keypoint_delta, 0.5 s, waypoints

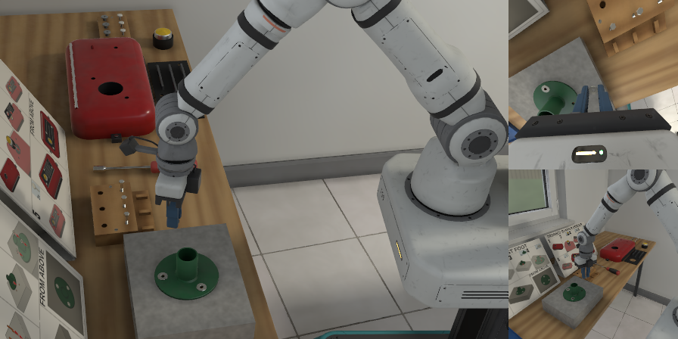R -79 952 1027, -1 100 0, 14 1 99, 17. Base. Camera 1065, 5 63 78, 100 -7 0

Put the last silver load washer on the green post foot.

R523494466516500504485500492 B500500500
